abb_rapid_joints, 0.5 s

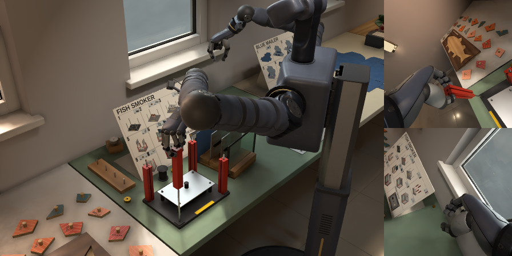R joints 81 93 -63 123 86 -70 23, 440 -380 332, 0 0 -100, 98 17 0, 22, tips 15 28 125, 24 65 125, 6 66 126, -10 40 66, -22 39 60. L joints 136 56 -125 137 91 -109 133, 360 310 311, -15 7 -99, -41 -91 0, 19, tips 16 -29 124, 24 -62 126, 6 -63 125, -10 -43 56, -22 -42 51. Torso joints 757. Base. Camera -74 1307 1062, 30 -79 -53, -94 -35 -1
T_ROB_R: MoveAbsJ [80.9,92.6,-63.2,123.3,86.1,-69.9,22.8], vmax, fine, tool0;
T_ROB_R: g_MoveTo 22.0;
T_ROB_R: Set_thumb [15.0,28.4,124.6];
T_ROB_R: Set_index [23.7,65.2,125.5];
T_ROB_R: Set_middle [5.9,65.6,125.5];
T_ROB_R: Set_ring [-10.0,39.7,66.2];
T_ROB_R: Set_little [-21.5,39.1,59.7];
T_ROB_L: MoveAbsJ [135.8,55.7,-124.8,137.4,90.8,-109.2,133.2], vmax, fine, tool0;
T_ROB_L: g_MoveTo 18.7;
T_ROB_L: Set_thumb [15.6,-28.8,124.4];
T_ROB_L: Set_index [24.0,-62.4,125.7];
T_ROB_L: Set_middle [6.0,-62.6,124.9];
T_ROB_L: Set_ring [-10.0,-43.1,55.7];
T_ROB_L: Set_little [-21.9,-41.6,50.6];
Set_torso [757.2];
Set_base [0.0,0.0,0.0];

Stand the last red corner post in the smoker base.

T_ROB_R: MoveAbsJ [80.9,92.6,-63.2,123.4,86.1,-69.9,22.8], vmax, fine, tool0;
T_ROB_R: Set_thumb [15.2,28.4,124.6];
T_ROB_R: Set_index [23.7,66.0,125.7];
T_ROB_R: Set_middle [5.8,65.4,125.5];
T_ROB_R: Set_ring [-10.0,39.7,66.4];
T_ROB_R: Set_little [-21.1,39.3,58.8];
T_ROB_L: MoveAbsJ [134.7,55.6,-125.2,137.8,89.7,-108.7,134.0], vmax, fine, tool0;
T_ROB_L: g_MoveTo 4.3;
T_ROB_L: Set_thumb [17.9,-46.7,119.3];
T_ROB_L: Set_index [21.9,-52.7,122.5];
T_ROB_L: Set_middle [5.6,-55.1,121.9];
T_ROB_L: Set_ring [-10.1,-43.4,55.6];
T_ROB_L: Set_little [-21.2,-40.8,51.3];
Set_base [0.1,0.0,0.0];
